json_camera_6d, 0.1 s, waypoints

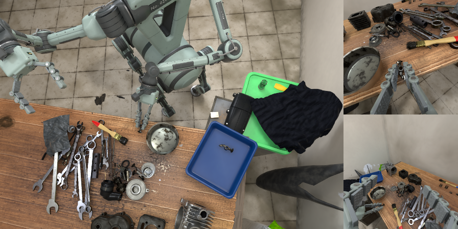R -363 -41 660, 58 81 5, -81 57 15, 116. L -132 41 981, -23 89 40, -93 -32 18, 16. Camera 1681, -8 -30 -95
{"right": {"position": [-0.363, -0.041, 0.660], "rotation": [-0.095, 0.132, -0.987, -0.810, 0.566, 0.154], "gripper": 0.116}, "left": {"position": [-0.132, 0.041, 0.981], "rotation": [-0.294, 0.334, -0.896, -0.928, -0.323, 0.184], "gripper": 0.016}}

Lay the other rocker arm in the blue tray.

{"right": {"position": [-0.363, -0.041, 0.660], "rotation": [-0.095, 0.132, -0.987, -0.810, 0.566, 0.154], "gripper": 0.116}, "left": {"position": [-0.133, 0.030, 0.942], "rotation": [-0.292, 0.336, -0.896, -0.927, -0.329, 0.179], "gripper": 0.002}}
